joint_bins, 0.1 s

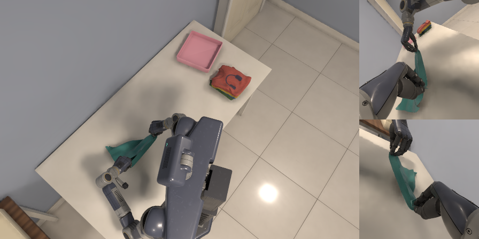R joints 64 -20 1 125 48 -96 -76, 283 -292 118, 16 6 -98, 92 34 18, 0, tips 14 36 125, 21 50 125, 4 49 126, -13 47 121, -28 49 109. L joints 19 28 -55 88 67 -81 -64, 364 -66 119, -5 -20 -98, 25 94 -21, 0, tips 14 -36 125, 22 -48 125, 4 -49 126, -13 -47 122, -27 -49 109. Torso joints 641. Base. Camera -6 275 1747, 10 -40 -91, -96 -28 2

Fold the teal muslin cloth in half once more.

127 128 129 129 128 127 129 1 128 128 128 128 128 128 128 128 128 128 128 128 128 128 128 128 128 129 129 128 127 129 0 128 128 128 128 128 128 128 128 128 128 128 128 128 128 128 135 128 128 128
